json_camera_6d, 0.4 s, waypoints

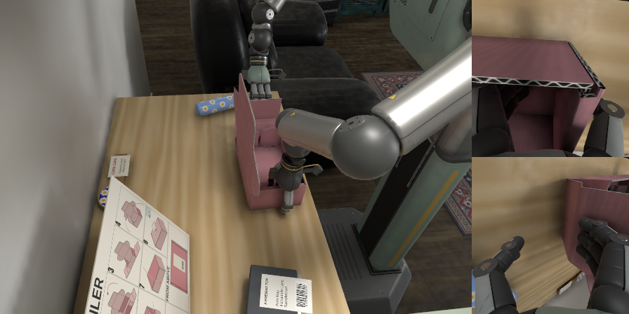R 72 -165 1235, -3 98 19, 21 19 -96, 79, tips 0 -49 145, 23 48 147, 0 48 147, -23 48 147. L 134 121 1051, -9 68 73, 12 74 -67, 66, tips 0 42 145, 23 -41 146, 0 -41 147, -23 -41 146. Base. Camera 852, 3 -70 -72
{"right": {"position": [0.072, -0.165, 1.235], "rotation": [0.978, -0.007, 0.210, 0.207, 0.193, -0.959], "gripper": 0.079, "thumb": [0.000, -0.049, 0.145], "index": [0.023, 0.048, 0.147], "middle": [0.000, 0.048, 0.147], "ring": [-0.023, 0.048, 0.147]}, "left": {"position": [0.134, 0.121, 1.051], "rotation": [0.989, -0.033, 0.146, 0.123, 0.736, -0.665], "gripper": 0.066, "thumb": [0.000, 0.042, 0.145], "index": [0.023, -0.041, 0.146], "middle": [0.000, -0.041, 0.147], "ring": [-0.023, -0.041, 0.146]}, "base": [0.000, 0.000, 0.000]}

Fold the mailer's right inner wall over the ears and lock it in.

{"right": {"position": [0.082, -0.124, 1.189], "rotation": [0.977, 0.007, 0.214, 0.210, 0.149, -0.966], "gripper": 0.080, "thumb": [0.000, -0.049, 0.145], "index": [0.023, 0.047, 0.147], "middle": [0.000, 0.048, 0.147], "ring": [-0.023, 0.047, 0.147]}, "left": {"position": [0.134, 0.129, 1.059], "rotation": [0.986, -0.024, 0.163, 0.131, 0.711, -0.691], "gripper": 0.066, "thumb": [0.000, 0.042, 0.145], "index": [0.023, -0.056, 0.148], "middle": [0.000, -0.041, 0.147], "ring": [-0.023, -0.041, 0.147]}, "base": [0.000, 0.000, 0.000]}
